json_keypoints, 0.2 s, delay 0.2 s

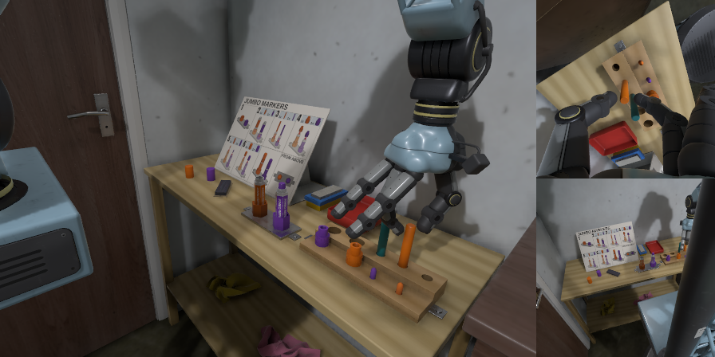R 628 -292 925, 0 0 -100, -83 55 0, 27, tips 0 -27 176, 30 122 159, 0 24 178, -30 125 157. Camera 134 -455 1179, 63 69 -36, 74 -67 1
{"arm": {"points": [628.2, -292.0, 1044.9, 647.6, -305.5, 924.9, 608.1, -279.3, 924.9], "thumb": [0.0, -26.6, 175.7], "index": [30.3, 122.2, 159.2], "middle": [0.0, 24.1, 177.9], "ring": [-30.3, 124.8, 156.8]}}

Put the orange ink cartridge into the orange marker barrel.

{"arm": {"points": [628.3, -292.0, 1045.1, 642.3, -301.8, 925.1, 613.7, -282.9, 925.1], "thumb": [0.0, -18.8, 175.7], "index": [30.3, 125.0, 156.6], "middle": [0.0, 15.9, 177.9], "ring": [-30.3, 124.7, 156.9]}}
